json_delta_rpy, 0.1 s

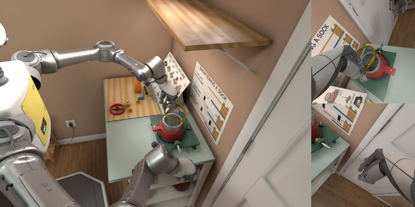R 611 -351 163, 0 -1 -100, 99 -12 0, 7, tips 17 39 135, 26 62 136, 7 62 135, -10 43 72. L 689 5 238, -8 14 -99, -70 70 16, 0, tips 18 -43 122, 20 -59 123, 7 -48 67, -11 -46 60. Base. Camera 345 -651 898, 30 69 -66, 93 -37 4

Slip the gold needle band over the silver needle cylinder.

{"right": {"grip": 0.06}, "left": {"position": {"x": -0.4, "y": -0.5, "z": -1.8}}}
